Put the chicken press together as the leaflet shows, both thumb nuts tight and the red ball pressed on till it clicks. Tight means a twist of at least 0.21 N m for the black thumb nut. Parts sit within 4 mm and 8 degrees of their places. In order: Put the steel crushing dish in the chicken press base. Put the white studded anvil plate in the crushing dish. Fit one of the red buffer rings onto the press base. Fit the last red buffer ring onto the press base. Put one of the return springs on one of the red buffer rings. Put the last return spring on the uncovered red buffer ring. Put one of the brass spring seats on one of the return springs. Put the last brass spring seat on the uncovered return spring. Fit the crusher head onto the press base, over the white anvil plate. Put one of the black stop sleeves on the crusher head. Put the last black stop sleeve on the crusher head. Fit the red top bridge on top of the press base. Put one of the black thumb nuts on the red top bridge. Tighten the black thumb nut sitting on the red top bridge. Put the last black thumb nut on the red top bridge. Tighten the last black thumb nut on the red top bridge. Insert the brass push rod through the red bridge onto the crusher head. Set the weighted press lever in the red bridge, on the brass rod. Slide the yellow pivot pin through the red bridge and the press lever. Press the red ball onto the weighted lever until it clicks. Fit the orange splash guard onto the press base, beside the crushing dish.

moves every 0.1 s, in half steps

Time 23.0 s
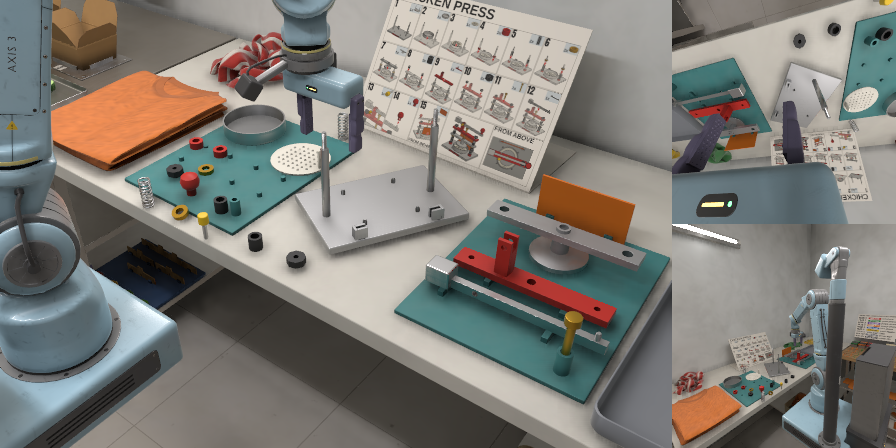C536 R488619469501600501422500562072e418535441

R500500500500500500460
R498502508500500500460
R495504520500500500460
R491510547500500500460
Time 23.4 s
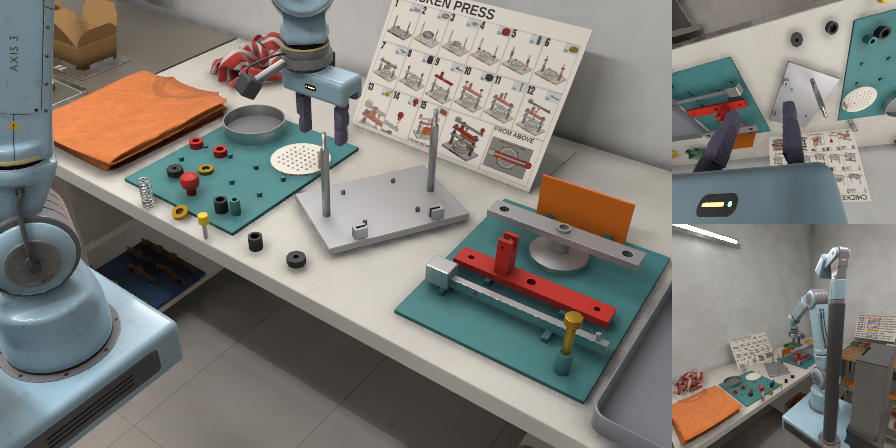C536 R487620473501600501422500562044e419536441

R485518573500500500470
R482524593
R477524609
R476526615
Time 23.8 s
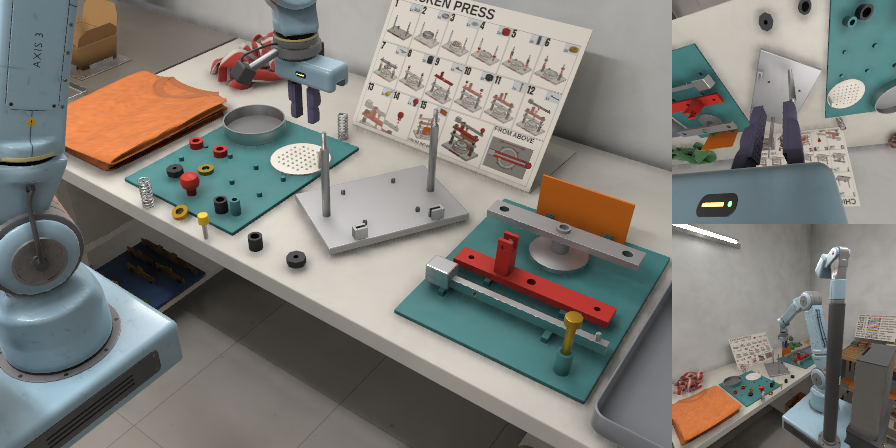C536 R482625494500600501422500562021e423538449

R476528615
R476528615500500500500
R475528617
R475536612
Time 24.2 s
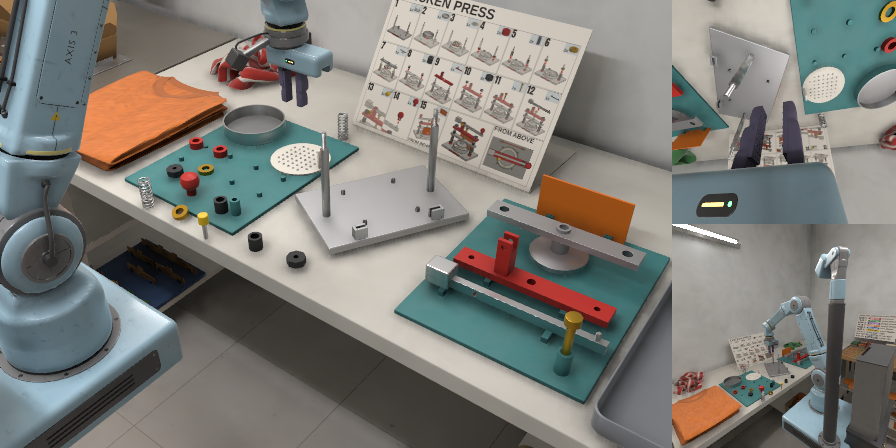C536 R477631520500600500422500562021e429543462

R476550606
R480560601
R480568601501500498500
R480570597
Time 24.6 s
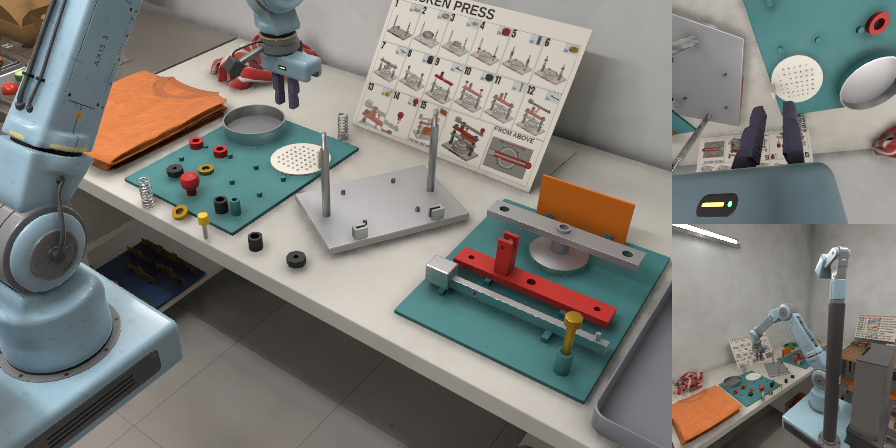C536 R472645543501600500422500562021e434553480

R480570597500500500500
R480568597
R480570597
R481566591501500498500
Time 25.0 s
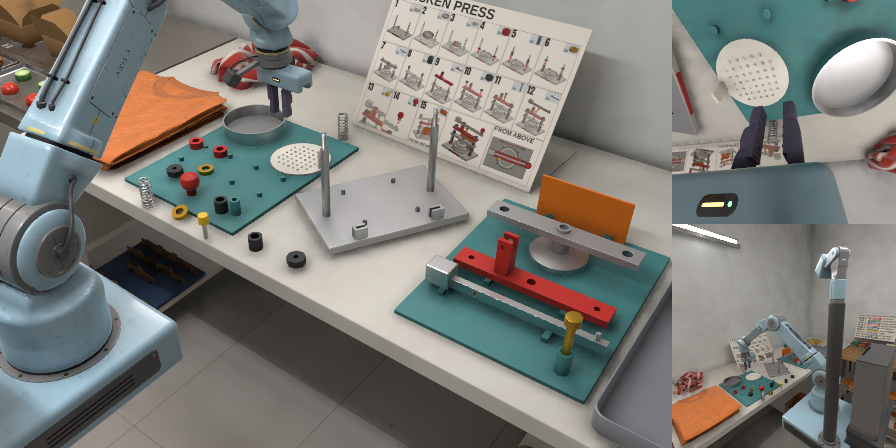C536 R467660564500600500422500562021e436568498

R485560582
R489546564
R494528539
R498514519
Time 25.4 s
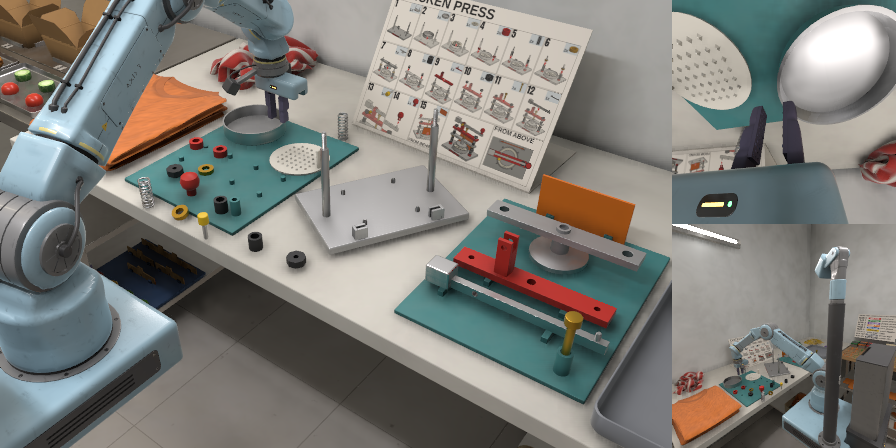C536 R464669576501600500422501562021e436581509

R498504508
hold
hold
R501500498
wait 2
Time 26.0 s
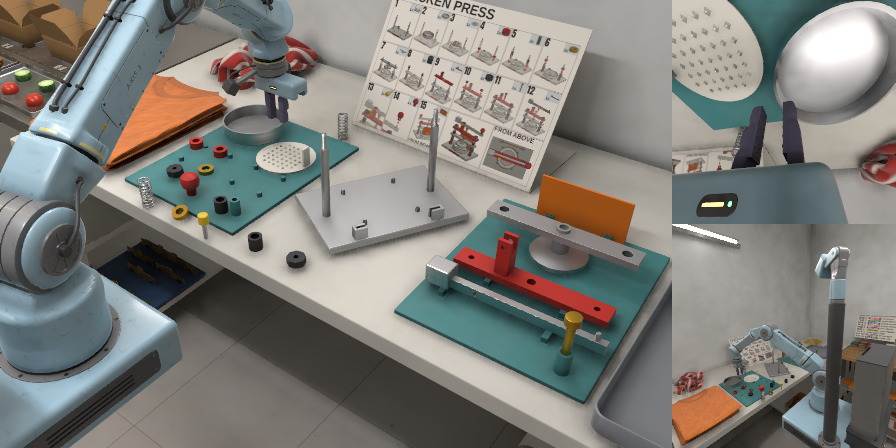C536 R464669577501600500422500562021e436582510

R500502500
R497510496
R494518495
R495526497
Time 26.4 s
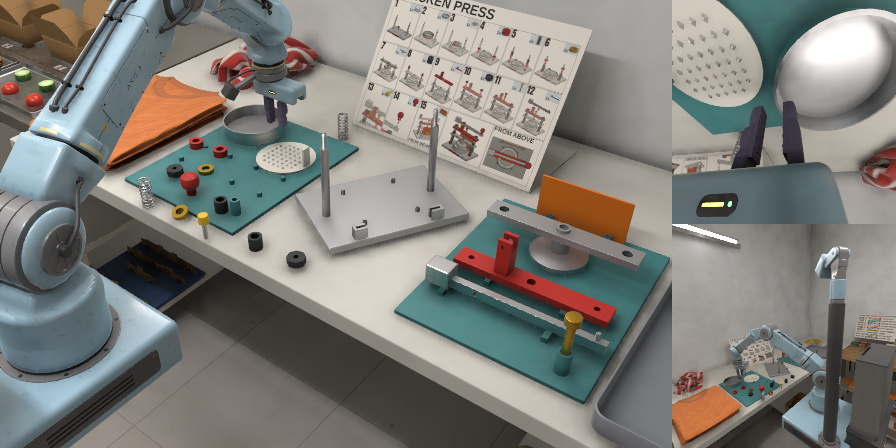C536 R464671576501600500422500562021e436582510

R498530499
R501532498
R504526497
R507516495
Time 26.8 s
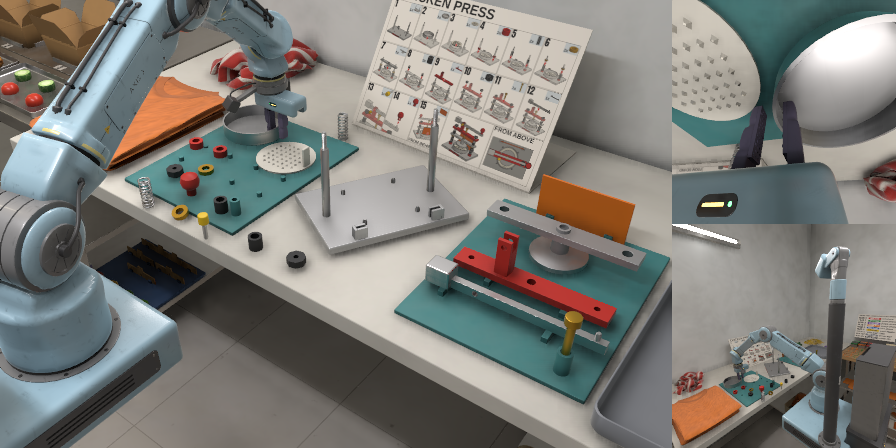C536 R464678576501600500422500562021e437585511

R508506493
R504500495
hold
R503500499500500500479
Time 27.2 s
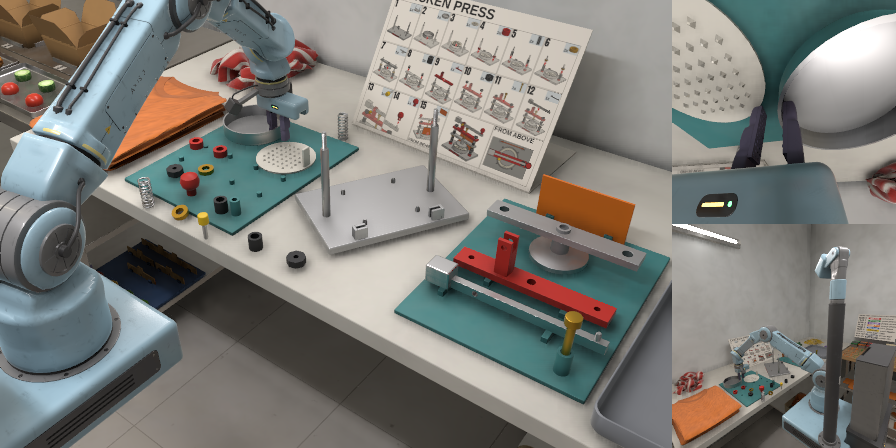C536 R465679575501600500422500562021e437585511

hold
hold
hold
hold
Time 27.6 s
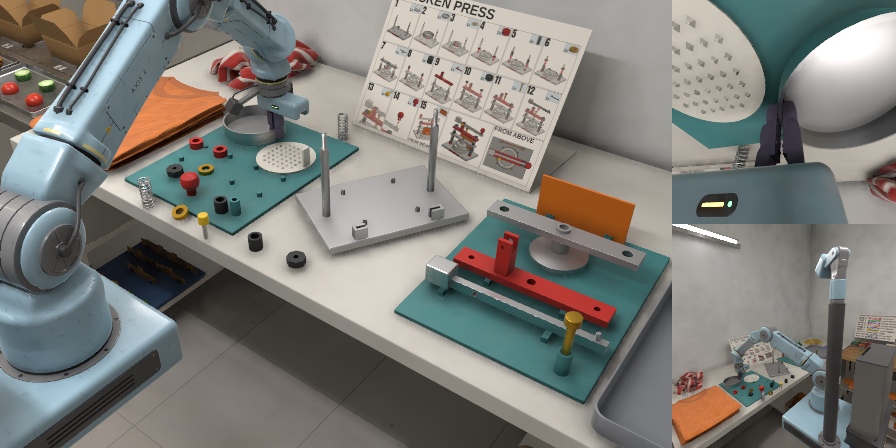C536 R465679575500600500422500563004e438585511

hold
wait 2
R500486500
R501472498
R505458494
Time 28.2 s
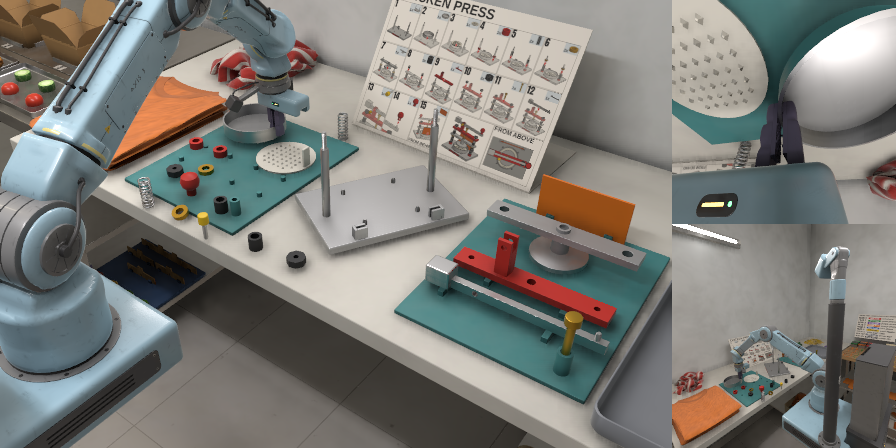C536 R465677575501600500422501563003e437584510

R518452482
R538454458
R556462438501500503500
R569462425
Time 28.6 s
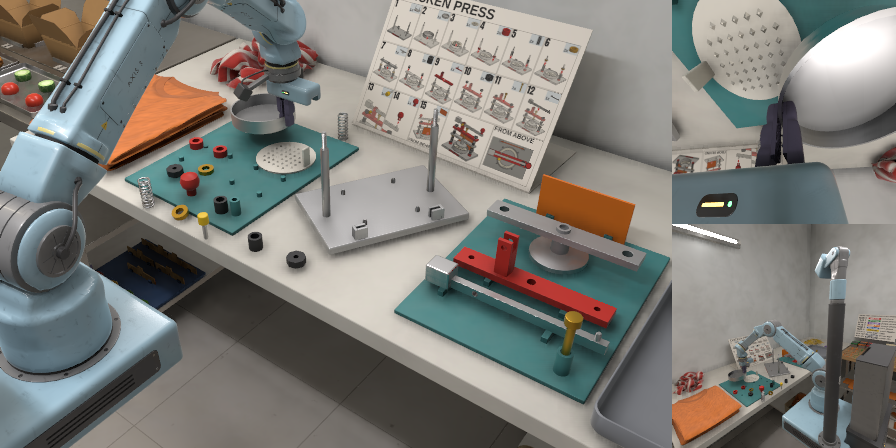C536 R473667566501600500422501562003e440576503

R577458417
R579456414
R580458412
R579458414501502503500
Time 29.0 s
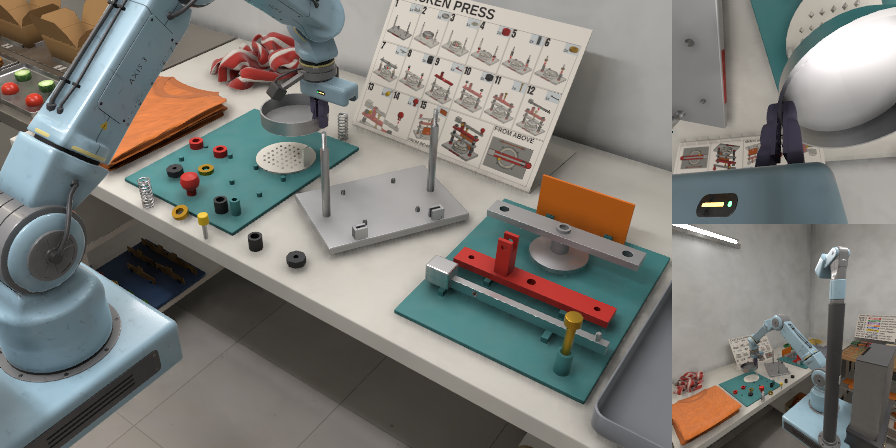C536 R490659547501600500422501562003e448568490

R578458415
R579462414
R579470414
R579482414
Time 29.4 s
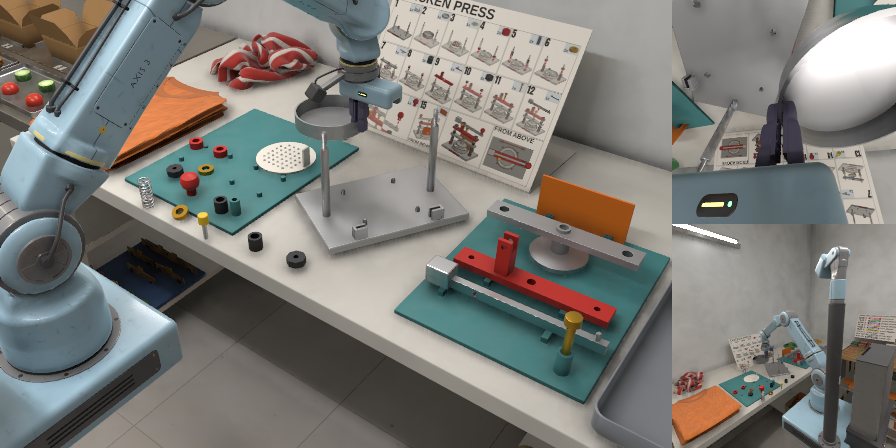C536 R508651528500600500422500563003e454564478

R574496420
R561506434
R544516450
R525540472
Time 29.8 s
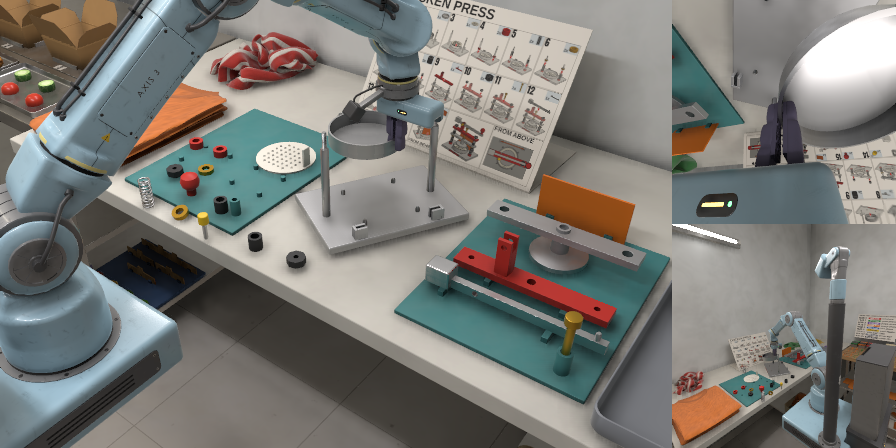C536 R522652513500600500422501563003e462566471

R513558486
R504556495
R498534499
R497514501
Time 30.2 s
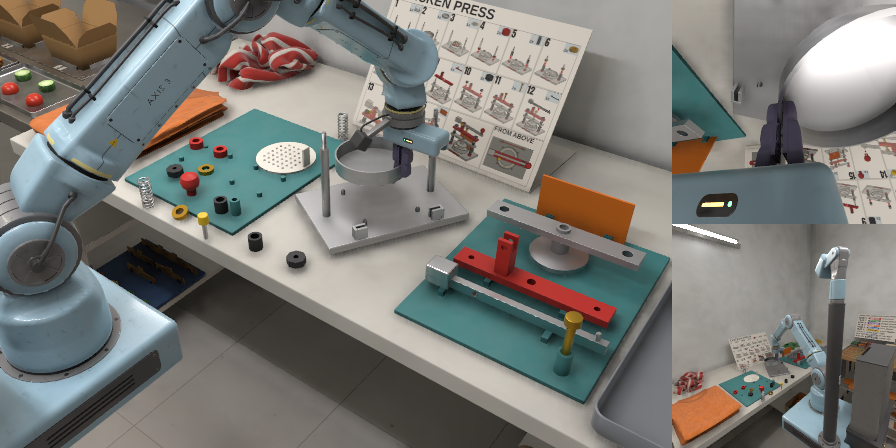C536 R524663511501600500422501563003e466570472

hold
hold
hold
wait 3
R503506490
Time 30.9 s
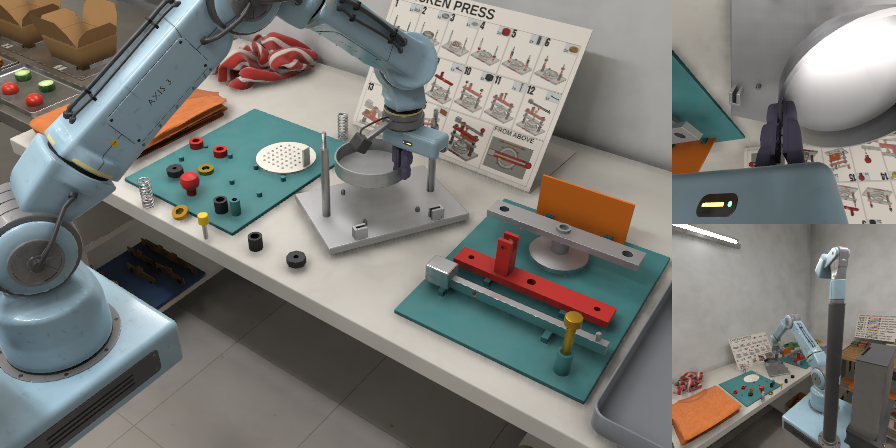C536 R524664511501600500422501563003e466571472

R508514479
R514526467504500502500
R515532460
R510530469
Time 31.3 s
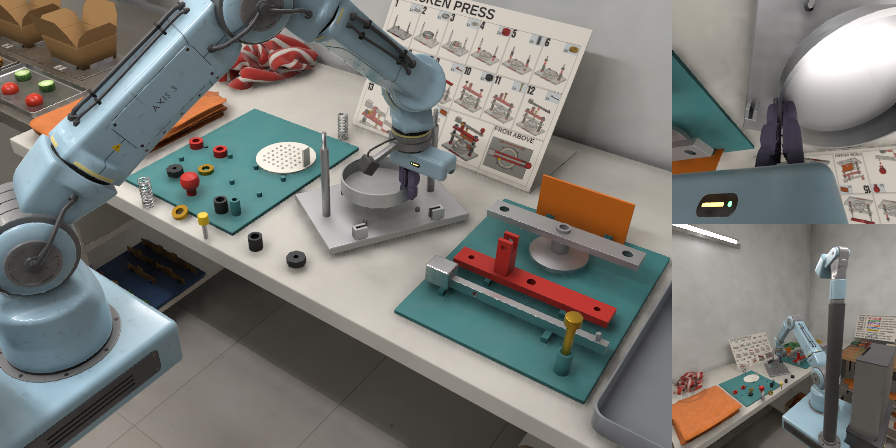C536 R526670505500600501422500563003e469572469

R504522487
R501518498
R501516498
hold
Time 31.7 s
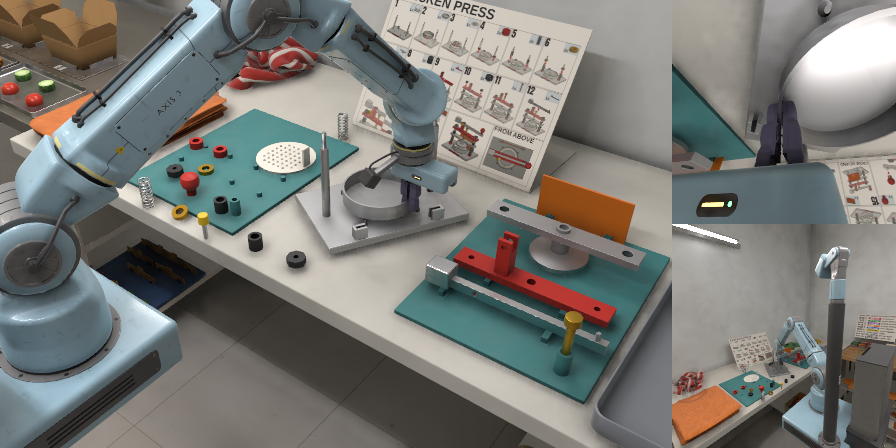C536 R527675503500600501422500563003e471575469

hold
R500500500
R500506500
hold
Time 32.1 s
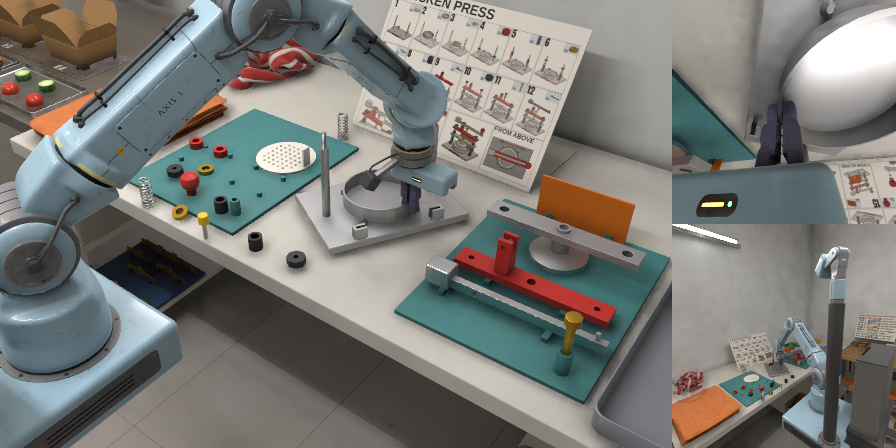C536 R527676503500600501422500563003e471575469

hold
hold
R499502502500500500514
R500502500500500500507
hold
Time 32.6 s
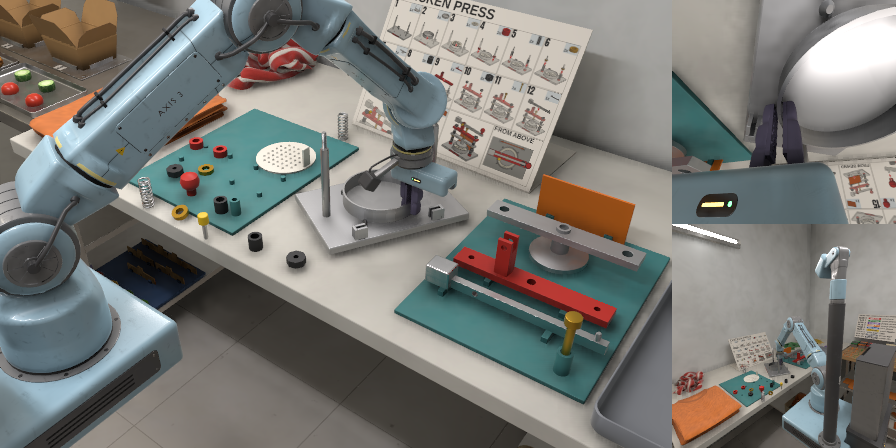C536 R527676503500600501422500563012e472575469

R498500499
hold
hold
hold
R499490502
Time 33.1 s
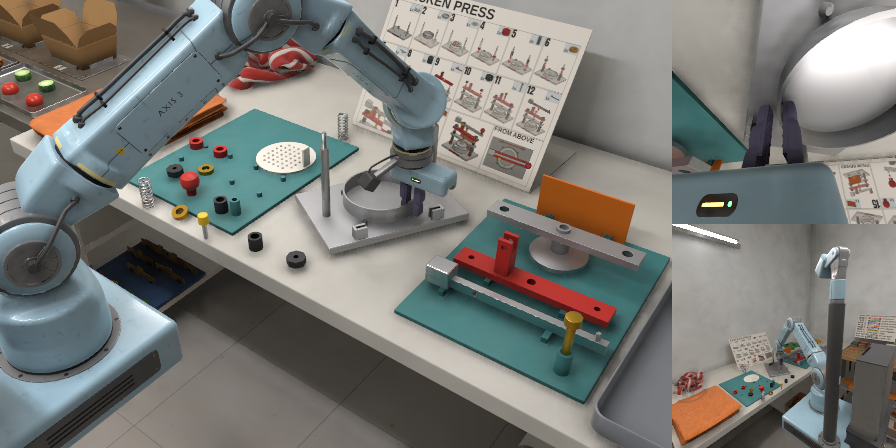C536 R527676503500600501422500563013e472575469

R496474503
R496444505500506500500
R492420507500514500510
R486406515500530500500
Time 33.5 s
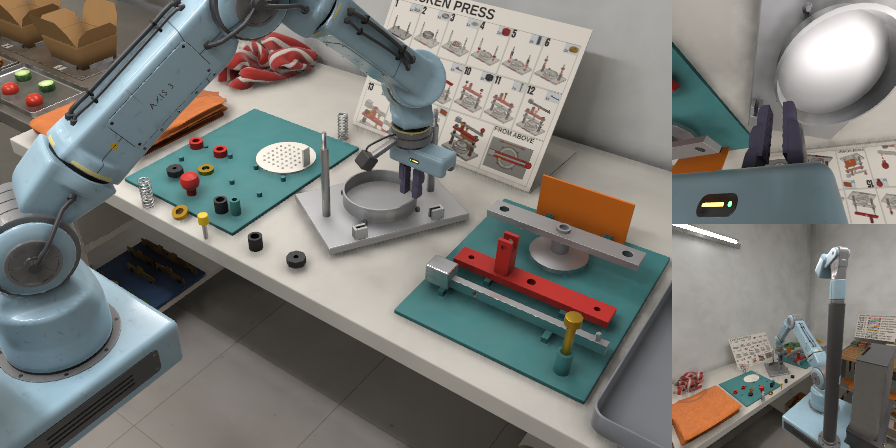C536 R526665504501600501425500567013e467570468

R478408523500546500500
R475434525498556499500
R470460530499564502500
R466484535499574502500
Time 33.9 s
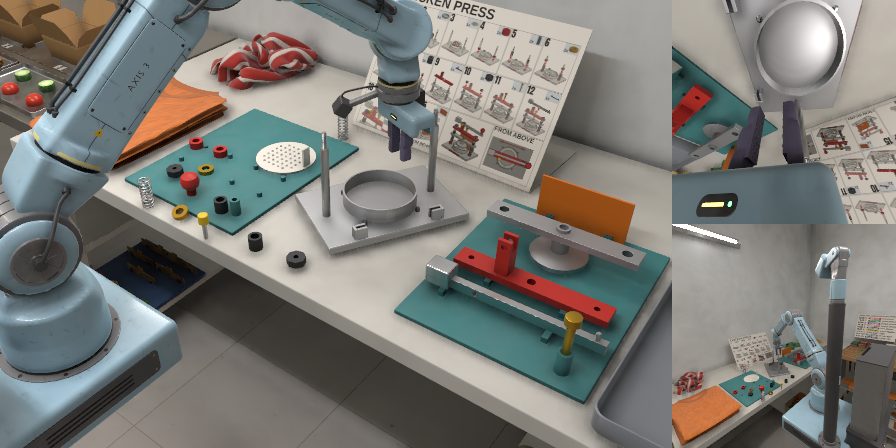C536 R520650510500600501459500591023e457563472

R463492536500582500500e467492531
R460494538500584500500e465494532
R460496538500586500500e463496536
R459498540498586499500
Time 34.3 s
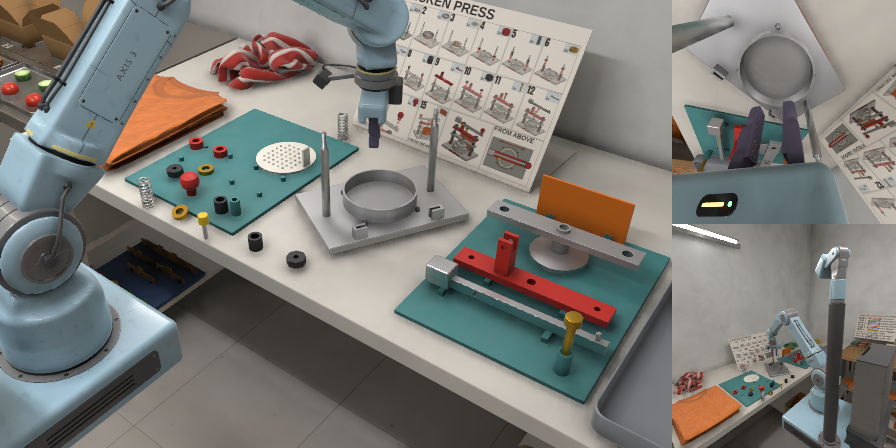C536 R511649518500600501521499598023e449561479

R459498540498586499500
R460504538500586500500
R460510538500586500500
R461520539500586500500
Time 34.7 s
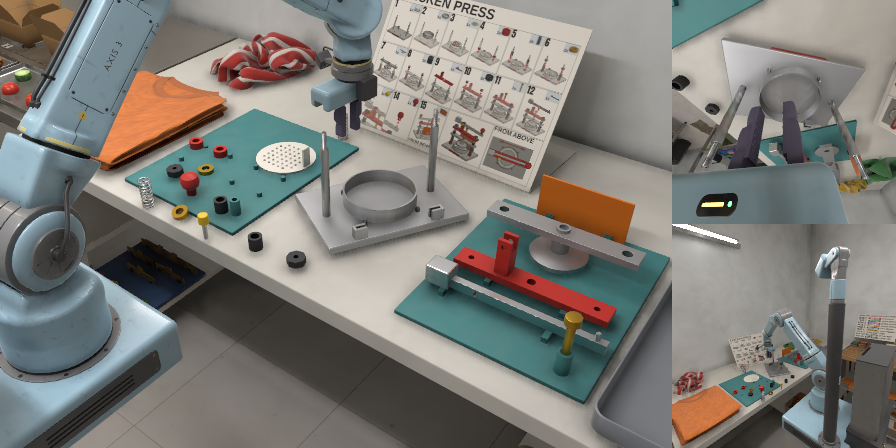C536 R502649527500600500577500564023e440562488

R461528539500586500500
R460534538501586498500
R457536539501586498500
R460534538501584498500
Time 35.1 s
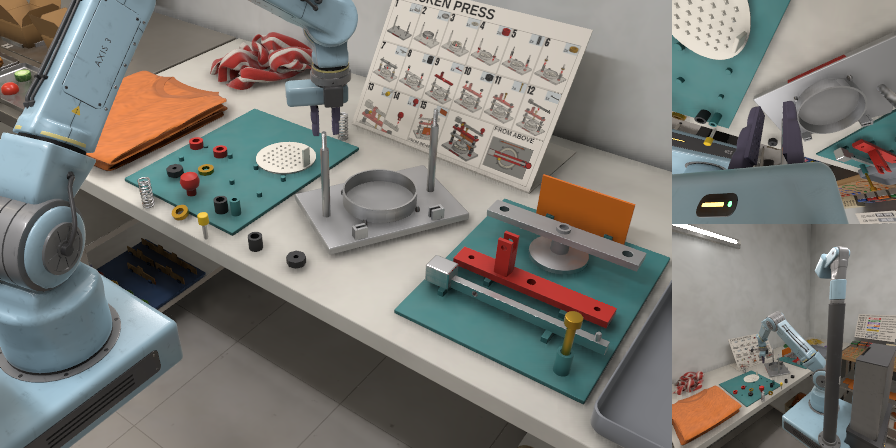C536 R493656536500600500600500504023e431566499

R461534539500584500500
R463532536500580500500
R467528531501570498500
R476520522501550498500
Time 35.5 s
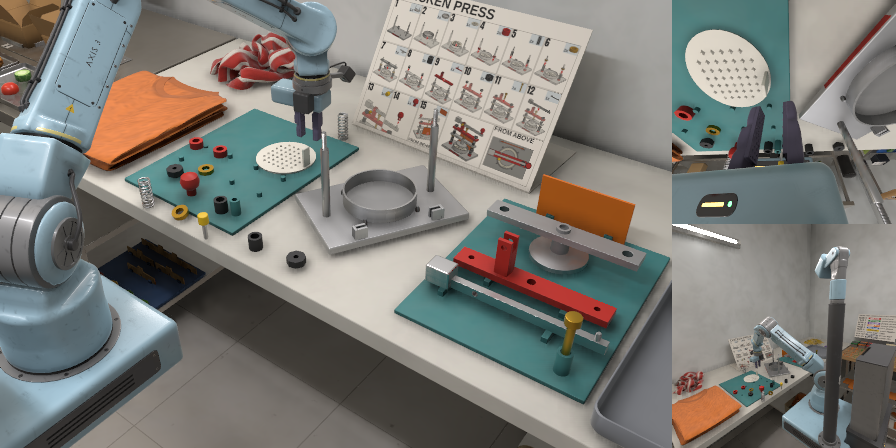C536 R485663543500600500585500447023e422573509

R487512514500530500500
R495506506500514500500
hold
hold
